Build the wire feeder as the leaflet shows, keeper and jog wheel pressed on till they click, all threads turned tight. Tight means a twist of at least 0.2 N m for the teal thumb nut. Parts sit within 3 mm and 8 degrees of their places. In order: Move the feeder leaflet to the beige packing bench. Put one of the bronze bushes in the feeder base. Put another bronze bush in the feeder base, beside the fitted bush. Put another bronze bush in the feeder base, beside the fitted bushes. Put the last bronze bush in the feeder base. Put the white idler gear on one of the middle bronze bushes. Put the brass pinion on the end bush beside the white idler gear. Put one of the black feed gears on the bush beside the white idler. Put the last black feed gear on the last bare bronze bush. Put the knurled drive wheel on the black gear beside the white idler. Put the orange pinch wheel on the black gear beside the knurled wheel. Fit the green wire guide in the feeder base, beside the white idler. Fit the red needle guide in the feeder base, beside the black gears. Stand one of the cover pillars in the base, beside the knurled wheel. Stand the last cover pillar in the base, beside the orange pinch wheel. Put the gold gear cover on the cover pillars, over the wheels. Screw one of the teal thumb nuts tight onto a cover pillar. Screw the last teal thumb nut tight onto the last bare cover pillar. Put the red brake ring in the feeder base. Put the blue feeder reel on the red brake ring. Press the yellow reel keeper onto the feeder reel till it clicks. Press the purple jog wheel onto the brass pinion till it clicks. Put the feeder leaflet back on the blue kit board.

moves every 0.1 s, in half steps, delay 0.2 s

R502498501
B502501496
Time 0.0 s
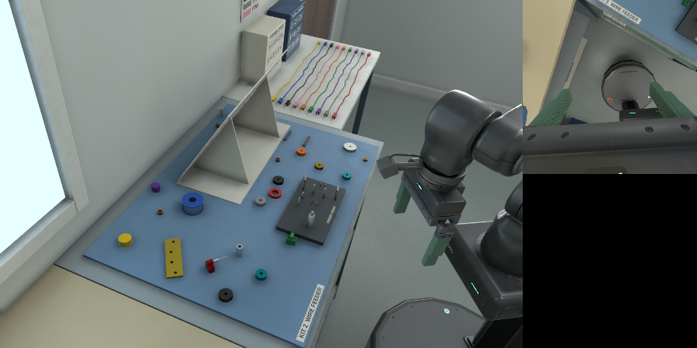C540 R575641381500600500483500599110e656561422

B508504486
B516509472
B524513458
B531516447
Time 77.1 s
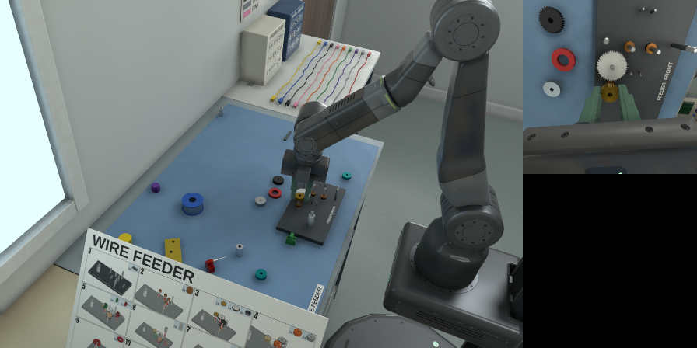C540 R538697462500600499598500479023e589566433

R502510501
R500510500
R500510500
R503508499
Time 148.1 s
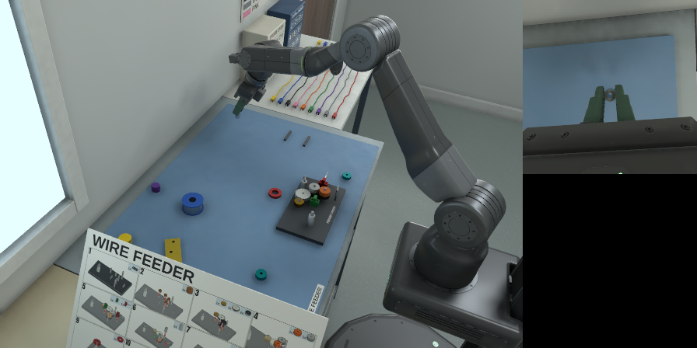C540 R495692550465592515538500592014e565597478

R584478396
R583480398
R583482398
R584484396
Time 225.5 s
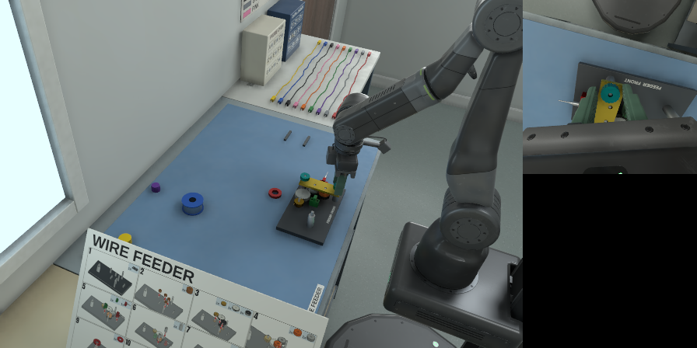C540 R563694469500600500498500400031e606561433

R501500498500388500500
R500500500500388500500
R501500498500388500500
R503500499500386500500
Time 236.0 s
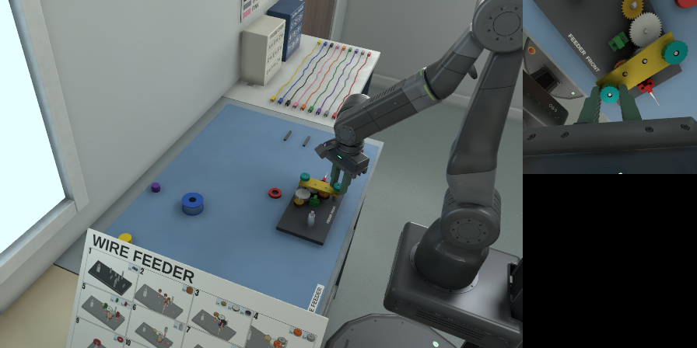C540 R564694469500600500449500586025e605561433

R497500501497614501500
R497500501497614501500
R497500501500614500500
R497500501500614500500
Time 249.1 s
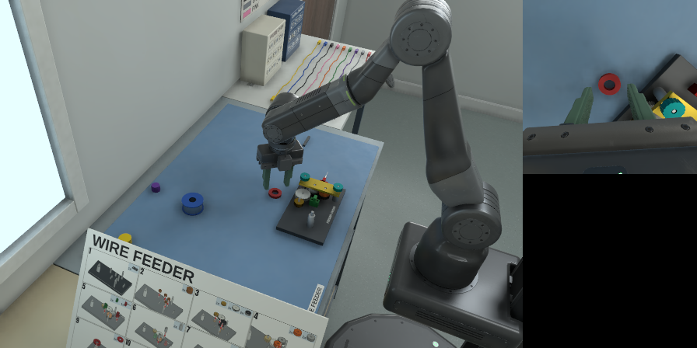C540 R523701476500600500595500531048e575573441

R503522499
R503514499
R501506498
hold
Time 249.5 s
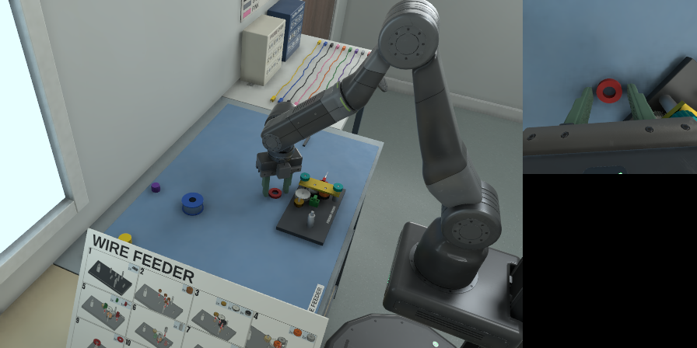C540 R524707476500600500595500531048e571576442

hold
R502498501500500500477
hold
hold
hold
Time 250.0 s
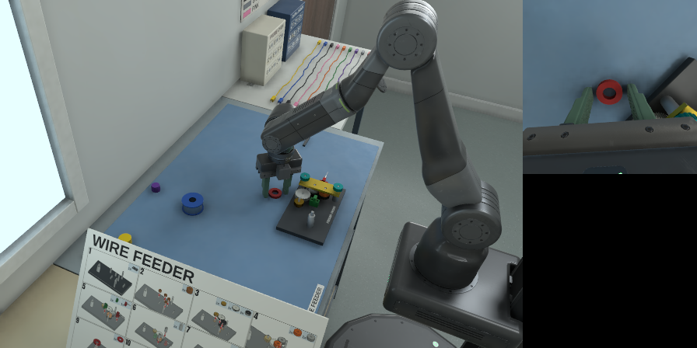C540 R523707476500600500595500531048e571576443

hold
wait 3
R502484497
R506468494
R519450476
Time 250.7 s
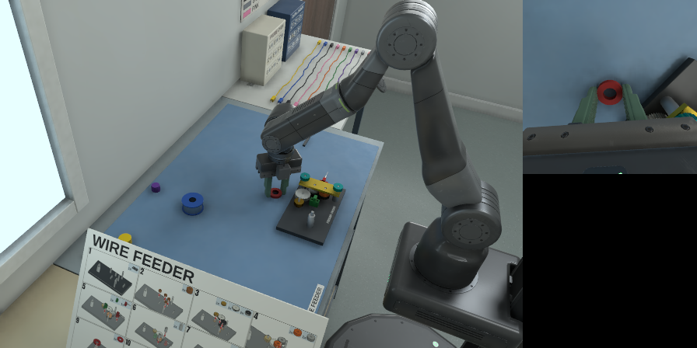C540 R523707476500600500595500531034e571576443

R534438450
R550434427
R560440413
R561454411
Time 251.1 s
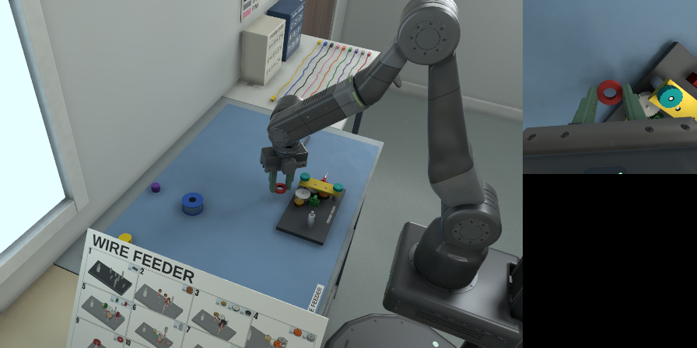C540 R528696468500600500595500531034e585568435

R557466415498502499500
R548484430
R537500445
R522514466
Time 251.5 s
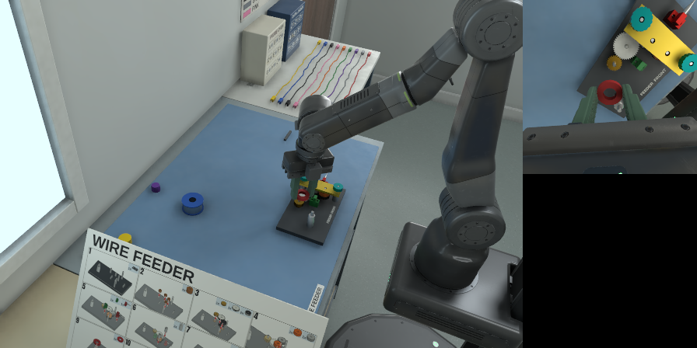C540 R539687452500600500595500530034e599562428

R511518485
R504512498
hold
hold
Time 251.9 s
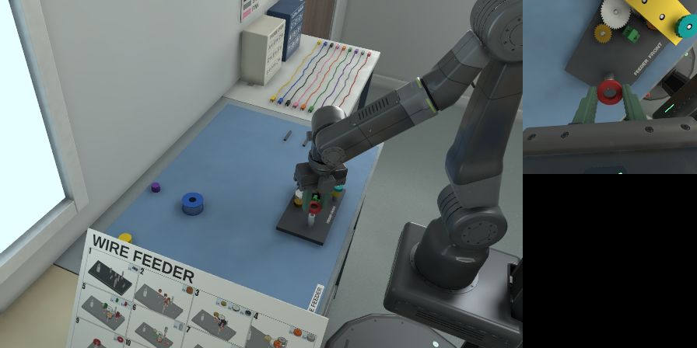C540 R545689444500600500595500530034e603561425

hold
R500500500
R500502500
R500506500
R500508500
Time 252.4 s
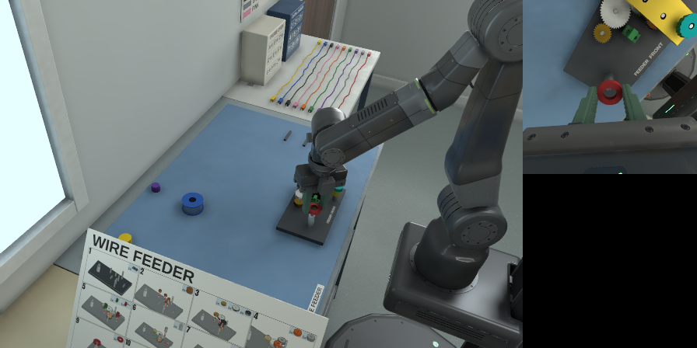C540 R545690444500600500595500530034e603561425

R500510500
R500510500
R500510500
R502510501
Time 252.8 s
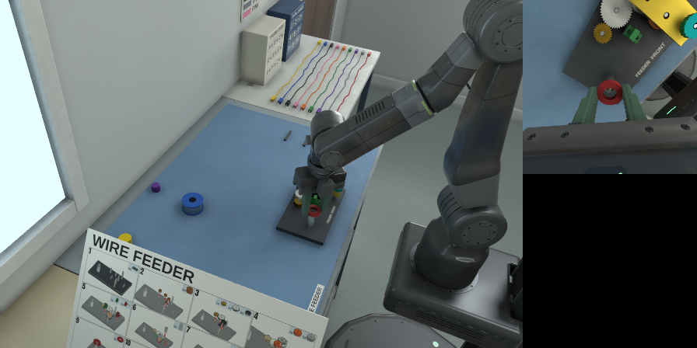C540 R545692444500600500595500530034e601562425

R502510501
R500510500
R500510500
R503510499
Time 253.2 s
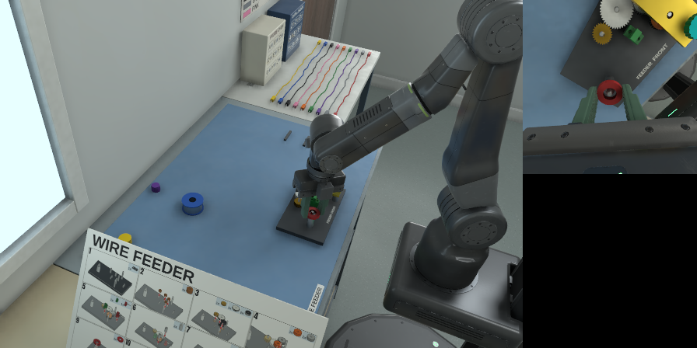C540 R545694444500600500595500530034e599562425

R503510499
R500510500
R500510500
R503508499
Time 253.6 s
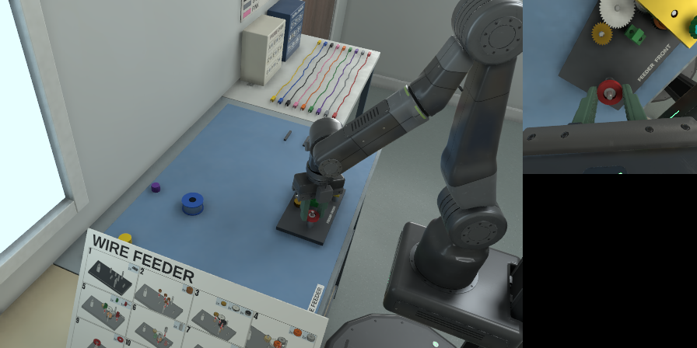C540 R544697444500600500595500530034e596563425

R503508499
R502510501
R500512500
R500510500
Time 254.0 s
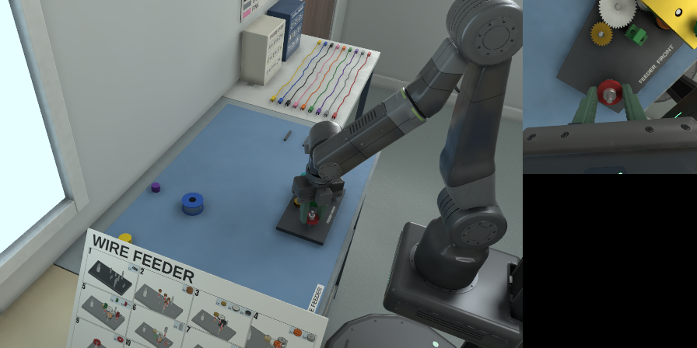C540 R545698444500600500595500530034e594564426

R501508498
R502510501
R502510501
R500510500
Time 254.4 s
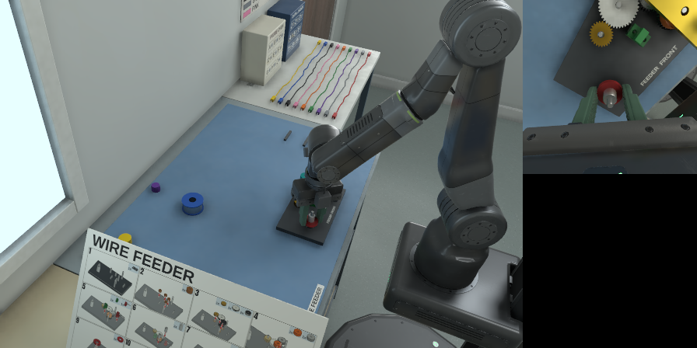C540 R544701444500600500595500530034e592564426

R501510498
R503510499
R502506501
hold
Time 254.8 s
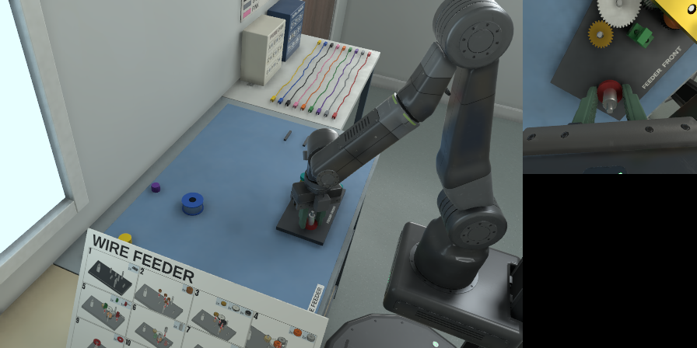C540 R544703444501600500595500530034e589565426

R500500500
hold
hold
R503500499500500500510
R503500499500500500508
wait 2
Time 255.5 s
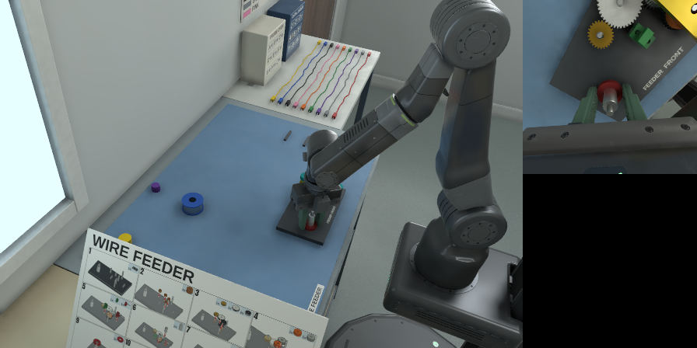C540 R544704444500600500595500530034e588566426

hold
hold
R500490500
R500474500
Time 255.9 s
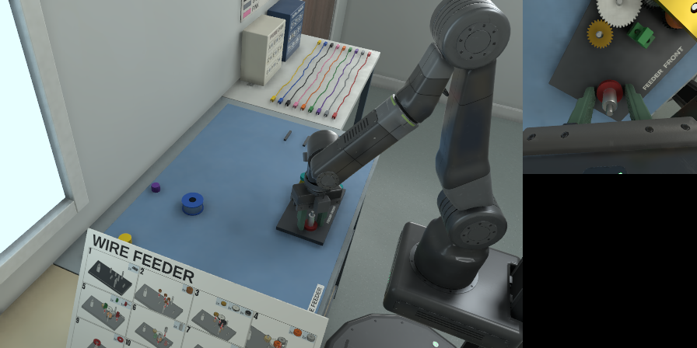C540 R545704444500600500595500530042e588566426

R497448501500498500500
R492420502500494500500
R468406507500488500500
R434412514500482500500
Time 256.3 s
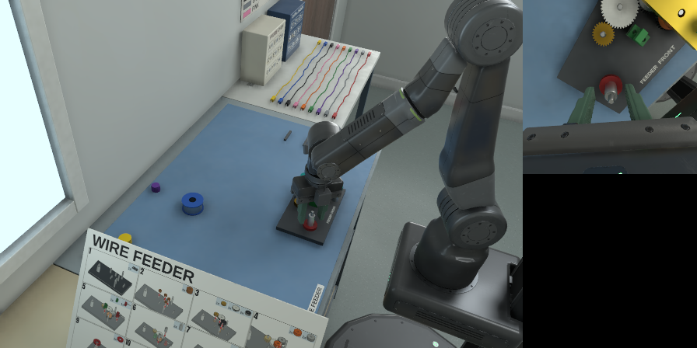C540 R544696444501600500595500531042e594564426

R404430518500476500526
R387450522500472500500
R380468523500468500500
R377482523500466500500
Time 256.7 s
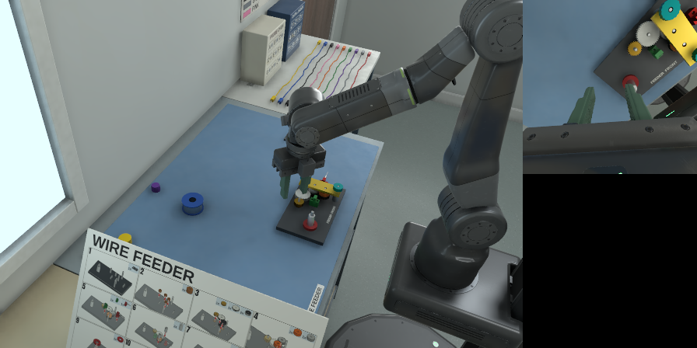C540 R528679447500600500589500545042e600562426

R377492523502466501500
R380500523502468501500
R380510523499468502500
R382522524499470502500
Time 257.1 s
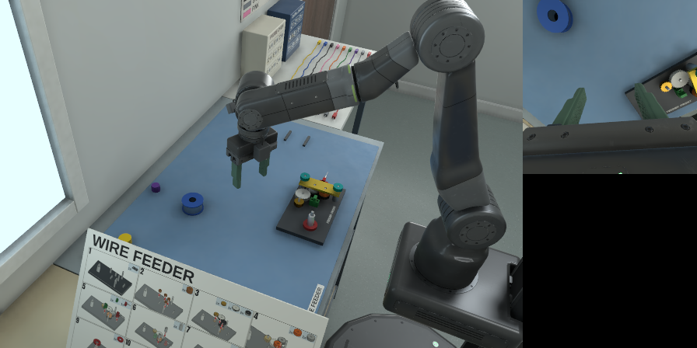C540 R498675453501600500574499568068e576572429

R390538522501472503500
R404554518502476501500
R432564513502484501500
R465568508499490502500
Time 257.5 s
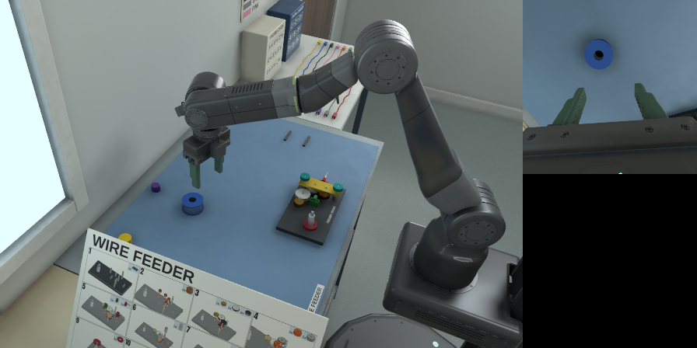C540 R477681457501600500559500580068e560582431

R489556503
R499540502501498503500
R502524501
R503508499
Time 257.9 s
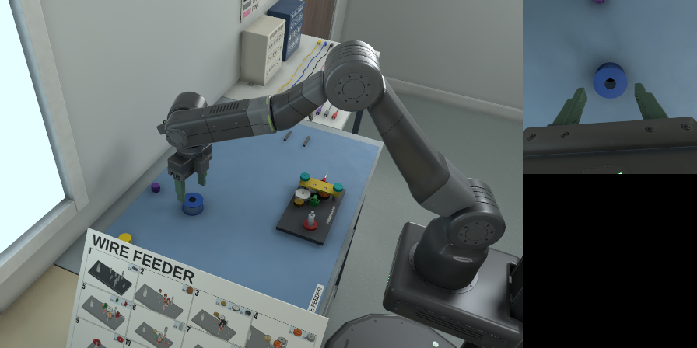C540 R469695458501600500554500584068e548593433

hold
hold
R502504501
R502510501
R504520500
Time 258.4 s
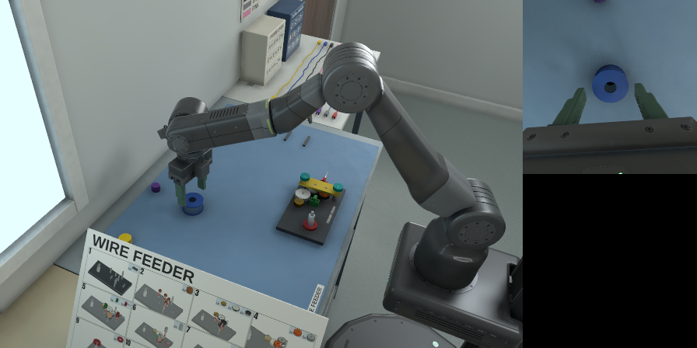C540 R469697458500600500554500584068e547594433

R504528500
R503534499
R502534501
R503526499
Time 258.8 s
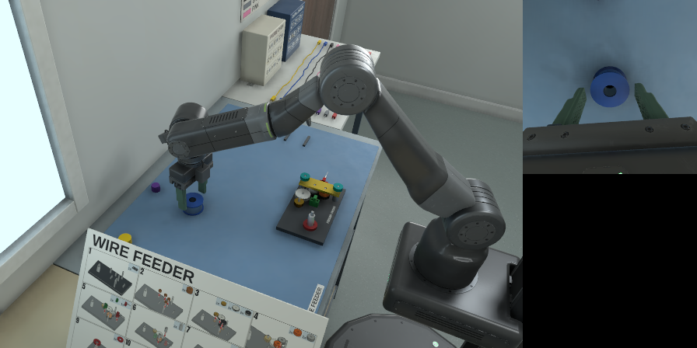C540 R469701458500600500554500584068e546596433

R503516499
R503506499
hold
R502498501500500500477
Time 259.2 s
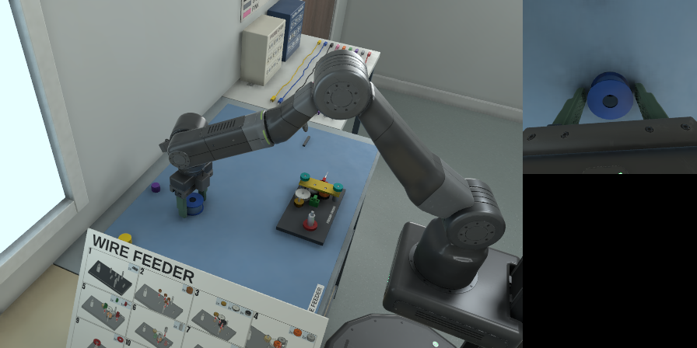C540 R469707458500600500554500584068e544598433

hold
hold
hold
hold
hold
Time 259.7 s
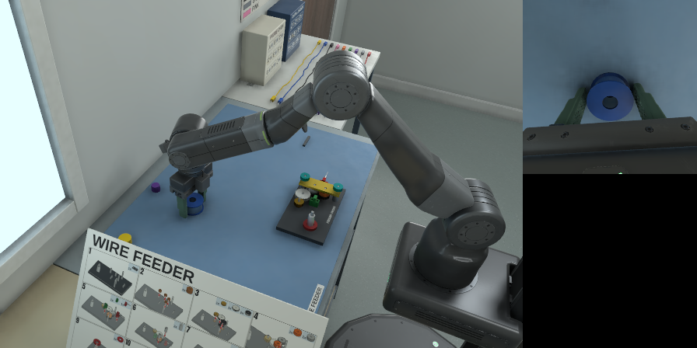C540 R469708458500600500554500584054e543598433

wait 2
R504482500
R515464497
R546450492
R583446486
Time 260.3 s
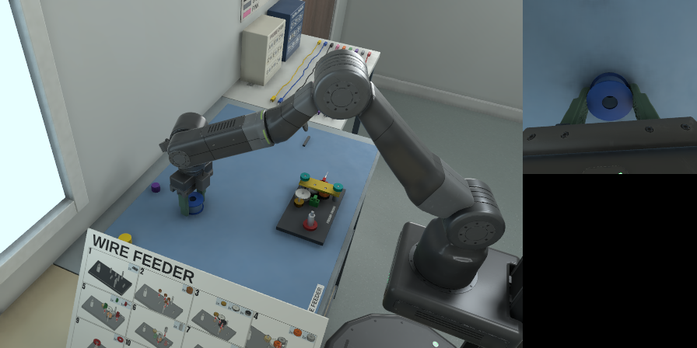C540 R470706458500600500554500584054e544598433

R611448481
R624454478
R631462474
R633466474
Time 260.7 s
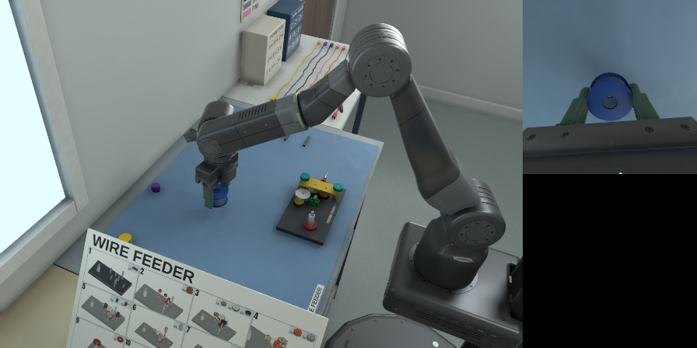C540 R488695455499600500554500584054e557584431

R633470474
R632474475
R627480477
R619486479
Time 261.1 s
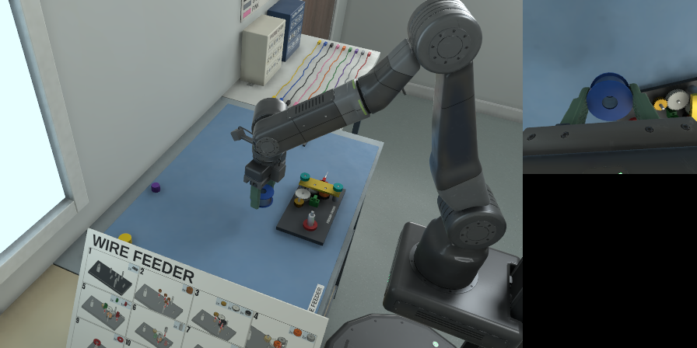C540 R517689449499600500554500584054e580569428

R599494481
R576504484
R547512491
R524516495
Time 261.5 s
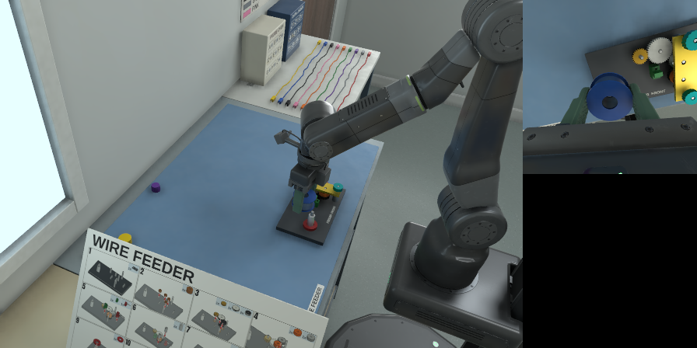C540 R540687445500600500554500584054e600562426

R508510498
hold
hold
hold
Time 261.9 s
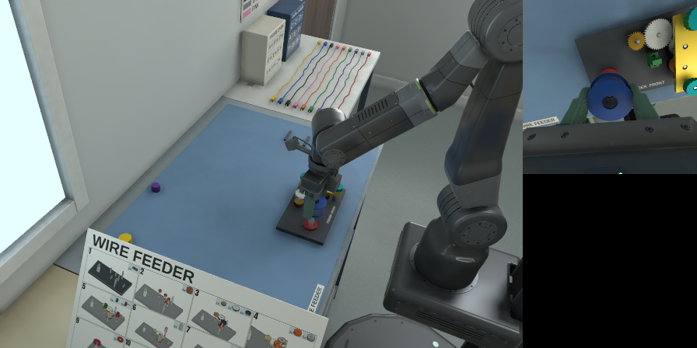C540 R545690444500600500554500584054e603561425

R499500502
R499502502
R500506500
R502508501
R502510501
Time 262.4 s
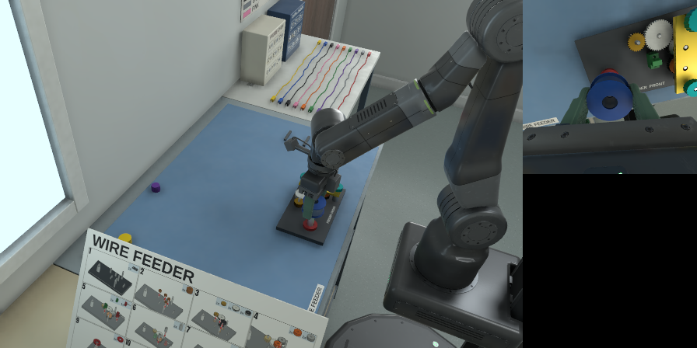C540 R544690444500600500554500584054e602562425

R502508501
R500508500
R500508500
R501510498
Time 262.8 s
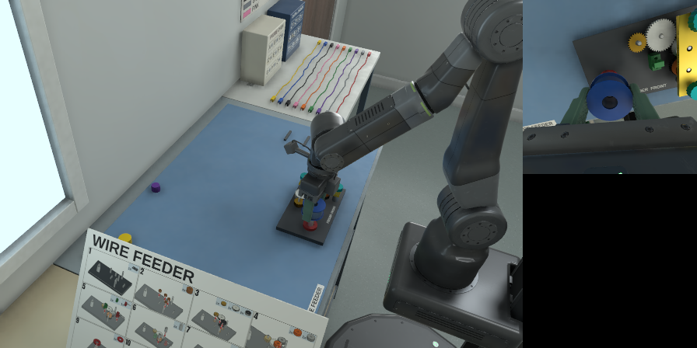C540 R545693444500600500554500584054e600562425

R503510499
R502508501
R502508501
R502510501
